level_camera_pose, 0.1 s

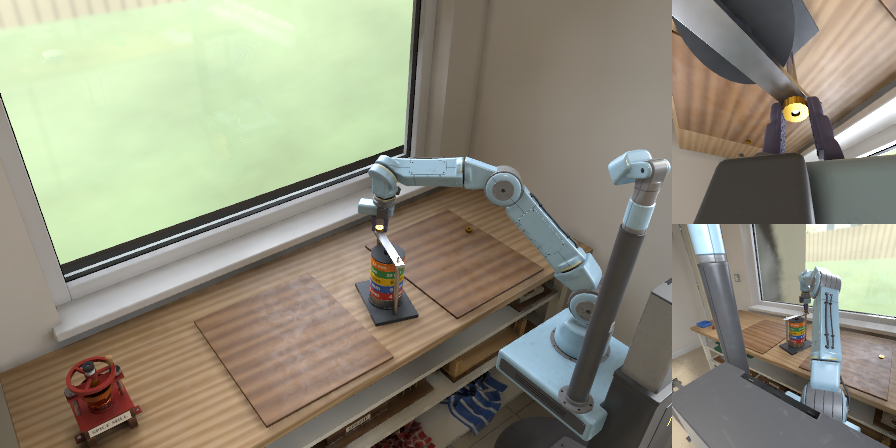R 136 1006 1461, 0 100 0, -97 0 24, 23. Base. Camera 1241, 0 56 83, 100 1 0
R534751615500600500403500524023 B500500500

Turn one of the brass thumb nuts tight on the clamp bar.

R534751615500600499405501532000
